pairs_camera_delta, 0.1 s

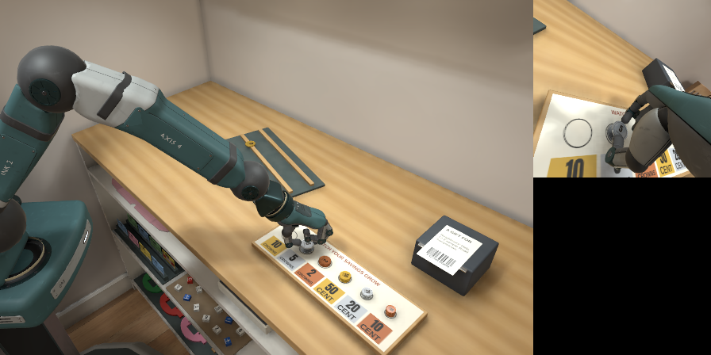R 90 151 906, 5 80 60, 99 -10 5, 13, tips 17 27 107, 17 66 108, 6 44 66. Camera 694, -6 -80 -60

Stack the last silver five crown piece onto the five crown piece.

position x=+0 y=+7 z=+4 rotation rx=-0.1 ry=+0.0 rz=+0.1 grip=-2 thumb thumb_x=-1 thumb_y=+1 thumb_z=-1 index index_x=+0 index_y=-3 index_z=-1 middle middle_x=+0 middle_y=+0 middle_z=+0
